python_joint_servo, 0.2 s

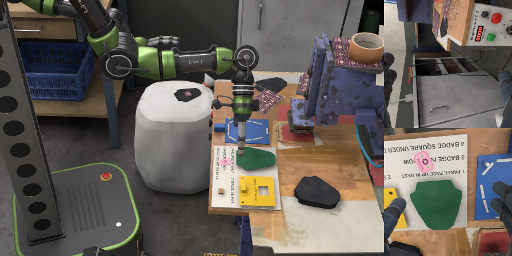R joints 13 15 76 -40 -96 -85, 521 -392 77, -1 0 -100, 34 94 0, 109, tips 0 -64 146, 12 63 147, -12 63 147. L joints -32 -26 106 -8 -49 16, 427 51 96, 89 -32 -31, -29 10 -95, 126, tips 0 75 145, 12 -74 147, -12 -74 147. Torso joints 693. Base. Camera 45 -1465 1110, 22 73 -65, 95 -30 -1
right.servo_j([0.222, 0.262, 1.329, -0.696, -1.671, -1.488])
right.gripper.move(0.109)
right.move_thumb(0.000, -0.064, 0.146)
right.move_index(0.012, 0.063, 0.147)
right.move_middle(-0.012, 0.063, 0.147)
left.servo_j([-0.562, -0.460, 1.849, -0.148, -0.847, 0.285])
left.gripper.move(0.126)
left.move_thumb(0.000, 0.075, 0.145)
left.move_index(0.012, -0.074, 0.147)
left.move_middle(-0.012, -0.074, 0.147)
torso.move(0.693)
base.move(0.000, 0.000, 0.000)

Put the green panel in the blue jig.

right.servo_j([0.258, 0.309, 1.198, -0.695, -1.587, -1.457])
right.gripper.move(0.108)
right.move_thumb(0.000, -0.064, 0.145)
right.move_index(0.012, 0.064, 0.147)
right.move_middle(-0.012, 0.064, 0.147)
left.servo_j([-0.561, -0.460, 1.849, -0.147, -0.846, 0.284])
